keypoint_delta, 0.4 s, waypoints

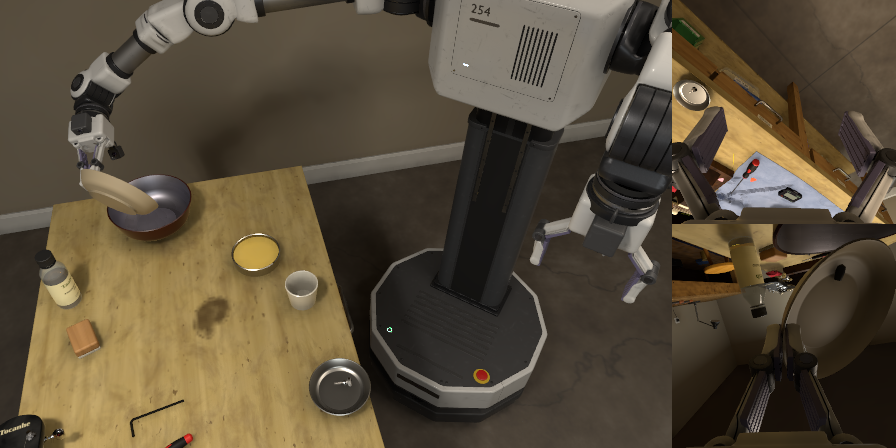R -476 710 790, 15 31 -94, 98 -18 10, 2. L 293 532 415, 0 100 0, 85 0 -53, 96. Camera 850, -1 73 69, 100 1 0

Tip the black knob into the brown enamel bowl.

R503537525500442488492448488 L499500500
